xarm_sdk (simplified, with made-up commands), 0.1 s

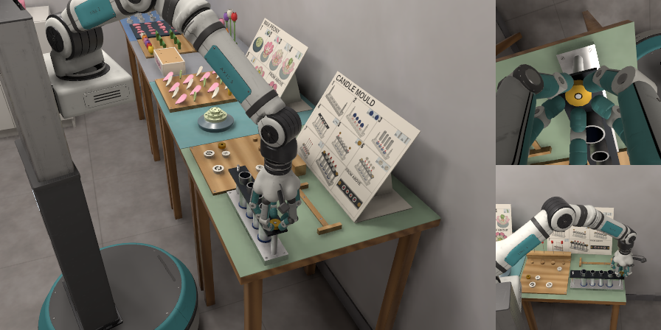R 294 -606 117, 0 1 -100, -13 99 1, 28, tips 0 -22 146, 21 -7 146, 13 18 146, -14 18 147, -22 -7 147. Camera -177 -1219 799, 45 69 -56, 84 -54 0
arm.set_servo_cartesian([294.3, -605.7, 116.7, 179.7, 0.0, -172.4])
arm.set_gripper_position(153)
arm.move_thumb(0.0, -22.1, 146.5)
arm.move_index(20.7, -6.6, 146.1)
arm.move_middle(13.1, 17.5, 146.3)
arm.move_ring(-13.5, 18.3, 146.9)
arm.move_little(-21.7, -6.9, 146.7)

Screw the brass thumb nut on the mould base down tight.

arm.set_servo_cartesian([294.0, -606.2, 111.5, 179.8, -0.1, -172.2])
arm.set_gripper_position(152)
arm.move_thumb(0.0, -21.8, 146.2)
arm.move_index(20.8, -6.5, 146.0)
arm.move_middle(13.0, 17.5, 146.1)
arm.move_ring(-13.0, 17.6, 146.6)
arm.move_little(-21.1, -7.0, 146.4)
